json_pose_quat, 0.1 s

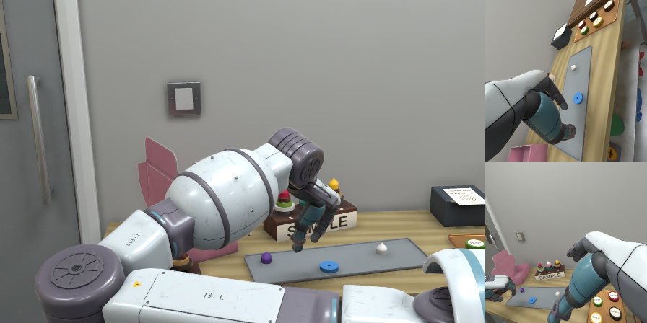R 633 -30 310, 7 78 -63, 94 15 29, 119, tips 21 -14 152, 30 130 154, 6 130 155. L 628 376 115, 18 25 -95, -80 59 0, 21, tips 21 -29 153, 23 -87 155, 9 -54 93. Base. Camera -534 402 660, 95 9 -31, 8 -100 -2
{"right": {"position": [0.633, -0.030, 0.310], "rotation": [0.225, -0.537, -0.724, -0.369], "gripper": 0.119, "thumb": [0.021, -0.014, 0.152], "index": [0.030, 0.130, 0.154], "middle": [0.006, 0.130, 0.155]}, "left": {"position": [0.628, 0.376, 0.115], "rotation": [0.140, -0.444, 0.882, 0.073], "gripper": 0.021, "thumb": [0.021, -0.029, 0.153], "index": [0.023, -0.087, 0.155], "middle": [0.009, -0.054, 0.093]}, "base": [0.000, 0.000, 0.000]}

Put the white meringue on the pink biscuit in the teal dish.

{"right": {"position": [0.634, -0.030, 0.310], "rotation": [0.226, -0.537, -0.724, -0.369]}, "left": {"position": [0.661, 0.334, 0.115], "rotation": [0.141, -0.429, 0.890, 0.071], "thumb": [0.022, -0.030, 0.153], "index": [0.023, -0.086, 0.154], "middle": [0.009, -0.054, 0.092]}}
